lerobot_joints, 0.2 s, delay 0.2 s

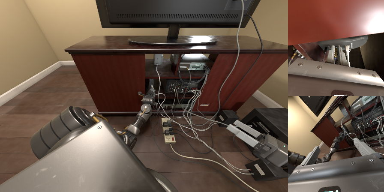R joints 36 26 -16 123 -61 -1 -85, 493 -48 489, 25 97 -7, 87 -25 -43, 110. L joints 18 6 12 88 23 -30 60, 667 516 257, 81 54 -23, 41 -24 88, 11. Torso joints 227. Head 45 41. Camera 110 59 813, 53 53 -66, 70 -71 0
{"right_j1.pos": 36.5, "right_j2.pos": 26.2, "right_j3.pos": -15.8, "right_j4.pos": 122.8, "right_j5.pos": -61.5, "right_j6.pos": -0.9, "right_j7.pos": -84.6, "right_grip.pos": 100, "left_j1.pos": 17.9, "left_j2.pos": 6.1, "left_j3.pos": 12.1, "left_j4.pos": 88.3, "left_j5.pos": 22.6, "left_j6.pos": -30.1, "left_j7.pos": 59.8, "left_grip.pos": 10, "t1.pos": 226.8, "pan.pos": 44.7, "tilt.pos": 41.3}

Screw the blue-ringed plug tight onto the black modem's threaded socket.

{"right_j1.pos": 36.5, "right_j2.pos": 26.2, "right_j3.pos": -15.8, "right_j4.pos": 122.7, "right_j5.pos": -61.5, "right_j6.pos": -0.9, "right_j7.pos": -84.6, "right_grip.pos": 100, "left_j1.pos": 18.7, "left_j2.pos": 6.9, "left_j3.pos": 13.7, "left_j4.pos": 85.7, "left_j5.pos": 19.6, "left_j6.pos": -27.8, "left_j7.pos": 63.7, "left_grip.pos": 0, "t1.pos": 226.8, "pan.pos": 44.8, "tilt.pos": 41.3}
